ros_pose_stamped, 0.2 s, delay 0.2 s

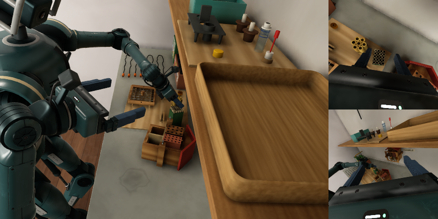R 341 -332 505, 78 62 -13, 61 -79 -7, 110. L 583 153 162, 65 14 -74, 22 -98 0, 64. Base. Camera 352 -792 822, 14 79 -60, 99 -10 11
right_pose: {position: {x: 0.3409, y: -0.3317, z: 0.5052}, orientation: {x: -0.717, y: -0.223, z: -0.616, w: 0.240}}
right_gripper: {position: 0.1100}
left_pose: {position: {x: 0.5833, y: 0.1534, z: 0.1616}, orientation: {x: -0.928, y: -0.104, z: -0.357, w: 0.037}}
left_gripper: {position: 0.0644}
base: {forward: 0.0000, left: 0.0000, turn_left: 0.000}

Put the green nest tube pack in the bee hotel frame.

left_pose: {position: {x: 0.5844, y: 0.1587, z: 0.1616}, orientation: {x: -0.926, y: -0.126, z: -0.353, w: 0.047}}
base: {forward: -0.0001, left: 0.0002, turn_left: 0.000}
